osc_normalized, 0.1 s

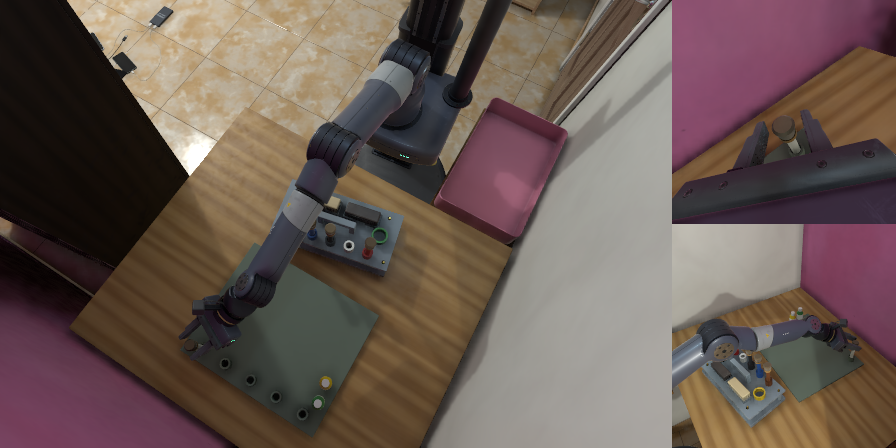R 900 -154 108, 75 -43 -50, -49 -87 0, 44. Base. Camera 824 168 1116, -31 -14 -94, -44 90 1

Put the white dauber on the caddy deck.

[-0.002, -0.002, 0.000, 0.000, 0.000, 0.000, 0.28, 0.000, 0.000, 0.000]
